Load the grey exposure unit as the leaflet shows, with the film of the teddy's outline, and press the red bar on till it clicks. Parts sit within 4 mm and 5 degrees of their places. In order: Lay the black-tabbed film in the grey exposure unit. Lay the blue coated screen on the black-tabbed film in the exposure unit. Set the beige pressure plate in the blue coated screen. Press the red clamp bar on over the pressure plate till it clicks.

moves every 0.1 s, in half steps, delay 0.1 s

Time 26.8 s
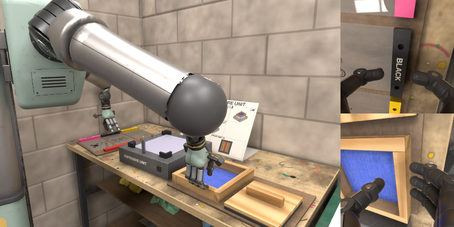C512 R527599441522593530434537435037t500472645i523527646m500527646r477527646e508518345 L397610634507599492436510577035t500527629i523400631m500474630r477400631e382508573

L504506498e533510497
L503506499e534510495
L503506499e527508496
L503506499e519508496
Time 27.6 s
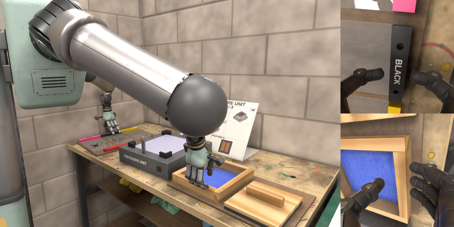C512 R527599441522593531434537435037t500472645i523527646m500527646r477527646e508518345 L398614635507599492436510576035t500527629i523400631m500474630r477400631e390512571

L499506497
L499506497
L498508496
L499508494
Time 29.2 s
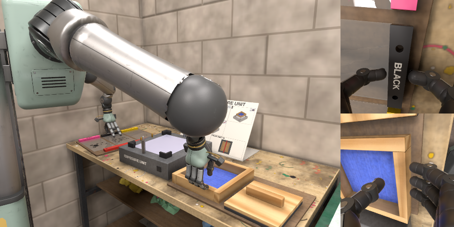C512 R527599441522593531434537435037t500472645i523527646m500527646r477527646e508518345 L398617635507599492436510576027t500524629i523400632m500478630r477400632e391513571

Lt500498500m500505500
Lt500497500m500502500
Lt500496500m500499500
Lt500499499m500504498
Lt500495497i500501500m500512494r500501500
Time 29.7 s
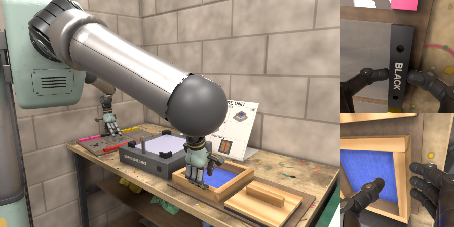C512 R527599441522593531434537435037t500472645i523527646m500527646r477527646e508518345 L398617635506599492436510576022t500521629i523400632m500481631r477400632e391513571

Lt500492495i500503503m500518490r500503503
Lt500491495i500506505m500517491r500506504
Lt500489495i500505504m500518491r500505504
Li500506504r500506504
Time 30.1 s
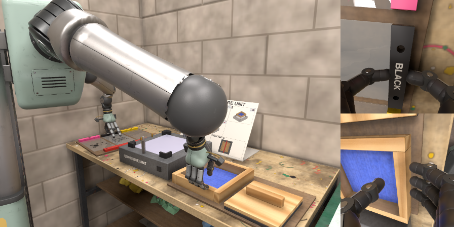C512 R527599441522593530434537435037t500472645i523527646m500527646r477527646e508518345 L398617635506599492436510576019t500521628i523405636m500484630r477406636e391513571

Lr500507504
Li500503502r500505503
Lt500489494i500505503r500506503
Li500505503r500507504
hold
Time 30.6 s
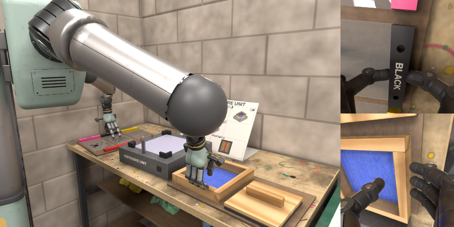C512 R527599440522593531434537435037t500472645i523527646m500527646r477527646e508518345 L398617635506599492436510576018t500521629i523412640m500485630r477414641e391513571

L499496494
Li500504502r500506503
hold
hold
L498488496i500505502e490490505
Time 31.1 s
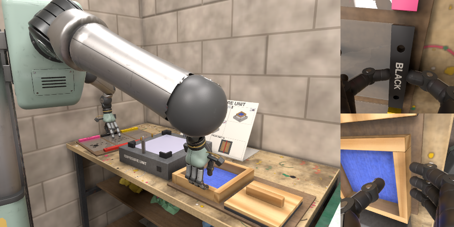C512 R527599441522593530434537435037t500472645i523527646m500527646r477527646e508518345 L398617635507599492436511576018t500521629i523414641m500485631r477416642e391513571

L499474494e469474511
L501452491500498500500i500505503r500505502e437452517
L507432481498498499500i500505502r500504502e414440516
L519418462496496495500
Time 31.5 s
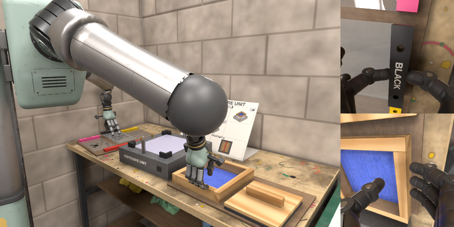C512 R527599441522593530434537435037t500472645i523527646m500527646r477527646e508518345 L399610634507599492436511576019t500521629i523418643m500484631r477420644e383507573

L531418444494494494500
L541428431494494494500
L550442425493494496500
L559458419495494497500
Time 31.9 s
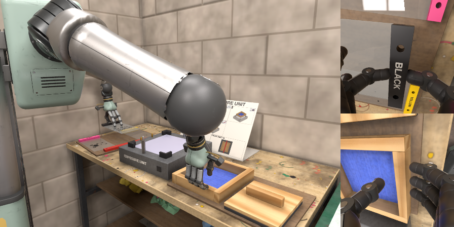C512 R527599440522593530434537435037t500472645i523527646m500527646r477527646e508518345 L406594622510599490433515573019t500521629i523421644m500484631r477421645e362495573

L563474417497494498500
L564484415497494498500
L563490417497496498500
L563490417498496499500
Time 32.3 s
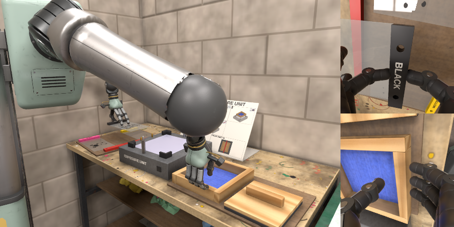C512 R527599441522593531434537435037t500472645i523527646m500527646r477527646e508518345 L419590605511599489430516569019t500521629i523421644m500484631r477421645e356491572

L564490418498496499500
L565492416498496499500
L565494416498496499500
L566498419498496499500e540516509
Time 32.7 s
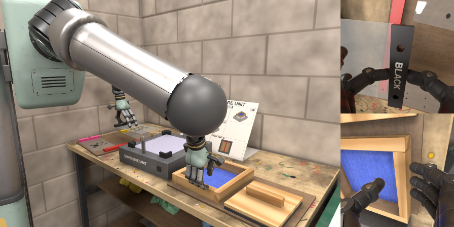C512 R527599441522593530434537435037t500472645i523527646m500527646r477527646e508518345 L433588587512599489427516567019t500521629i523421644m500484631r477421645e358493573

L568500423e548516510
L573504423
L572508425498500499500
L570508428
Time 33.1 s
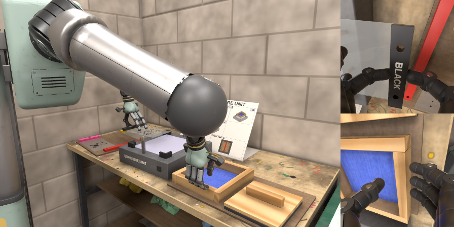C512 R527599441522593531434537435037t500472645i523527646m500527646r477527646e508518345 L448589571512599489427517566019t500521629i523421644m500484631r477421645e368497574

L561508434m500518488
L543506454
L526502471
L512500484
